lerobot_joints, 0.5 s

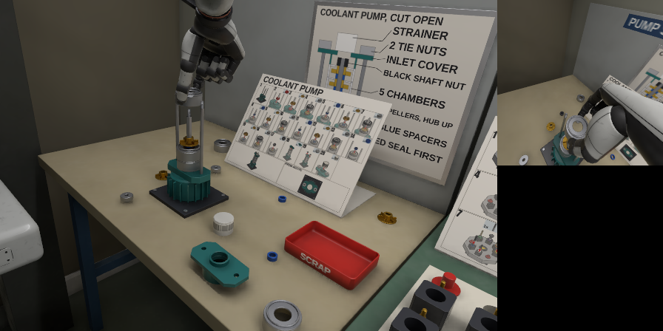R joints 31 5 105 20 83 -93, 532 -85 272, -15 28 -95, 87 49 0, 34, tips 22 29 176, 22 103 178, 9 64 89, -15 61 79, -31 60 72. Torso joints 437. Base. Camera 46 -711 457, 68 61 -41, 69 -72 7
{"j1.pos": 30.6, "j2.pos": 4.9, "j3.pos": 105.0, "j4.pos": 19.7, "j5.pos": 83.2, "j6.pos": -93.2, "grip.pos": 25, "thumb_x.pos": 21.8, "thumb_y.pos": 28.7, "thumb_z.pos": 176.4, "index_x.pos": 21.8, "index_y.pos": 103.2, "index_z.pos": 177.7, "middle_x.pos": 9.1, "middle_y.pos": 64.4, "middle_z.pos": 88.8, "ring_x.pos": -14.7, "ring_y.pos": 61.1, "ring_z.pos": 79.5, "little_x.pos": -31.3, "little_y.pos": 59.6, "little_z.pos": 72.3, "t1.pos": 437.0, "forward.pos": 0.0, "left.pos": 0.0, "turn_left.pos": 0.0}

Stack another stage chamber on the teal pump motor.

{"j1.pos": 30.4, "j2.pos": 5.0, "j3.pos": 106.2, "j4.pos": 20.7, "j5.pos": 81.5, "j6.pos": -93.6, "grip.pos": 14, "thumb_x.pos": 22.3, "thumb_y.pos": 43.6, "thumb_z.pos": 173.5, "index_x.pos": 23.5, "index_y.pos": 87.6, "index_z.pos": 174.8, "middle_x.pos": 9.1, "middle_y.pos": 64.5, "middle_z.pos": 88.7, "ring_x.pos": -15.0, "ring_y.pos": 61.6, "ring_z.pos": 79.1, "little_x.pos": -30.6, "little_y.pos": 59.5, "little_z.pos": 72.3, "t1.pos": 437.0, "forward.pos": 0.0, "left.pos": 0.1, "turn_left.pos": 0.0}
